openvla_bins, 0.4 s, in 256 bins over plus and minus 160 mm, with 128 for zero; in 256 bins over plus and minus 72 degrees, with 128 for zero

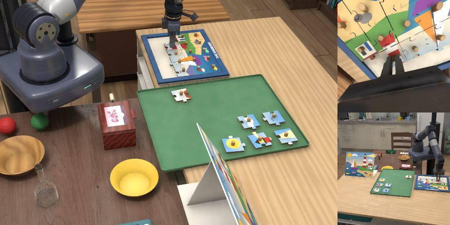R 14 -288 1804, -4 75 66, 6 66 -75, 11. Base. Camera 1011, 3 -75 -66

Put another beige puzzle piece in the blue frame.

128 128 128 128 128 128 69 128 128 128
